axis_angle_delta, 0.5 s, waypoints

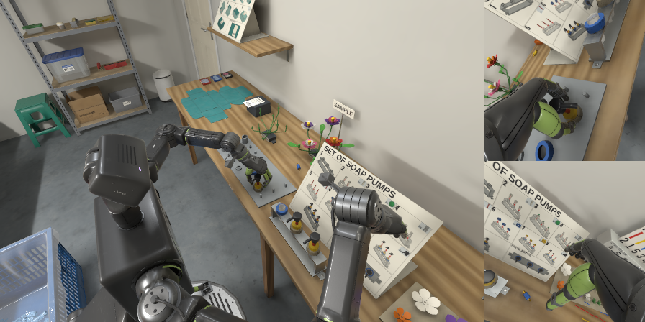R 530 -310 269, 0 0 -100, 100 0 0, 96, tips 15 -12 123, 21 106 124, 4 106 125, -13 107 122, -28 104 102. L 489 191 45, 0 0 -100, -76 65 0, 41, tips 15 -19 124, 23 -75 125, 6 -75 125, -10 -40 67, -21 -39 60. Base. Camera 134 -522 849, 29 71 -65, 89 -45 -9

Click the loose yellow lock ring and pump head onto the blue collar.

right position: 0.0 0.0 0.0
left position: -0.2 -0.1 -0.4; gripper: 2.7; thumb: 0.1 -1.4 -0.2; index: 0.0 0.6 -0.1; middle: 0.0 0.7 -0.2; ring: 0.0 0.0 -0.3; little: 0.0 0.0 -0.2
base: 0.0 0.0 0.0
